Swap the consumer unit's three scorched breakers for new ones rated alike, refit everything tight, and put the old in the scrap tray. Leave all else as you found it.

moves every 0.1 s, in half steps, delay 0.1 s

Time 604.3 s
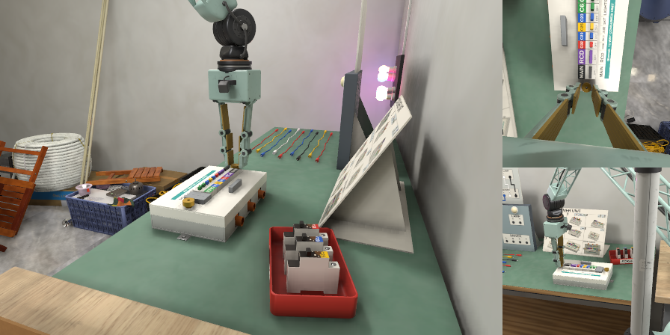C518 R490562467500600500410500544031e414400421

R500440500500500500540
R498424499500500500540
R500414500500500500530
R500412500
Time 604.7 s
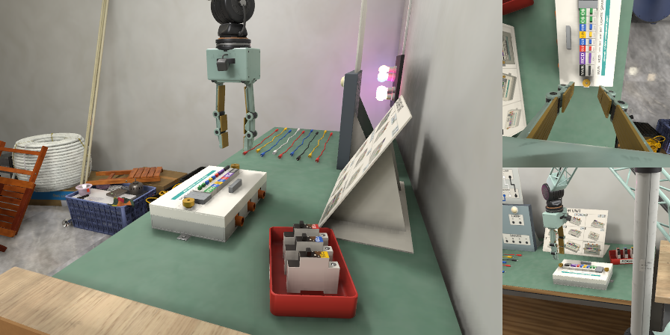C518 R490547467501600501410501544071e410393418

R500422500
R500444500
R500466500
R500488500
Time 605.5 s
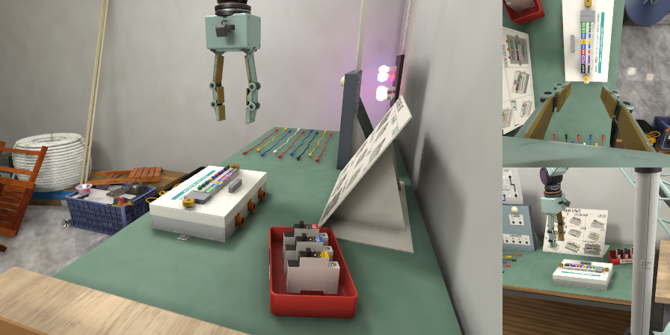C518 R490531467501600500410500544080e404384415

hold
hold
hold
hold
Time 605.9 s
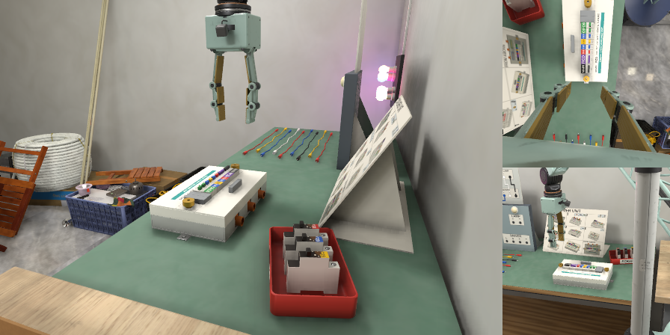C518 R490531467501600500410500544080e404384415

done
